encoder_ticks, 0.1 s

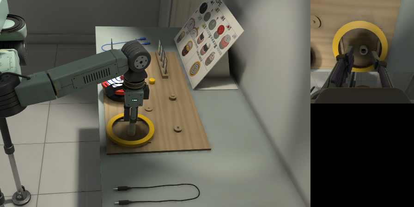R joints 86 101 -78 103 -77 99 -160, 629 -265 60, 0 0 -100, 0 -100 0, 44. Torso joints 589. Base. Camera 510 -1135 826, 17 77 -61, 99 -15 9
3029,3192,1163,3222,1177,3178,222,44,589,0,0,2048

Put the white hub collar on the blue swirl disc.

3030,3190,1160,3220,1170,3175,217,44,589,0,0,2048
